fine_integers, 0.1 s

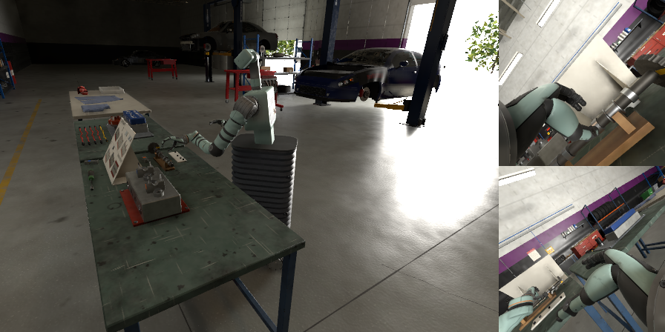R 402 -276 149, 21 98 -5, 98 -20 9, 81, tips 13 -10 103, 18 89 104, 3 90 105. L 594 173 86, 53 52 -67, -47 -47 -74, 42, tips 13 -12 104, 18 -67 105, 3 -66 105. Base. Camera -255 1703 666, 18 -91 -38, -98 -20 2
40223,-27615,14889,-13650,-12172,-13957,8060,1260,-1033,10330,1784,8897,10429,338,8961,10529,59417,17324,8647,-21607,8967,-3981,4187,1277,-1205,10429,1771,-6680,10533,348,-6624,10544,0,0,0

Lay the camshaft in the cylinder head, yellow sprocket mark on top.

40255,-27601,14872,-13653,-12172,-13955,8060,1258,-1031,10331,1784,8896,10429,337,8961,10529,60638,18435,7295,-21634,8876,-3922,4159,1289,-1208,10404,1768,-6703,10547,351,-6706,10559,0,16,-4
